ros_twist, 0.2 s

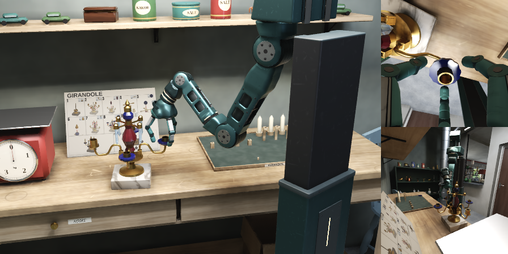R 471 152 172, 0 3 -100, -65 -76 -2, 69, tips 0 -43 153, 37 21 153, -38 22 152. Base. Camera -774 999 761, 74 -58 -34, -62 -78 -1

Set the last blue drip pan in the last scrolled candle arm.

twist: {linear: {x: 0.003, y: -0.010, z: 0.107}, angular: {x: 0.00, y: 0.00, z: 0.00}}
gripper: {position: 0.070}
thumb: {thumb_x: 0.000, thumb_y: 0.000, thumb_z: 0.000}
index: {index_x: 0.000, index_y: 0.000, index_z: 0.000}
middle: {middle_x: 0.000, middle_y: 0.000, middle_z: 0.000}
cmd_vel: {linear: {x: 0.000, y: 0.000}, angular: {z: 0.00}}
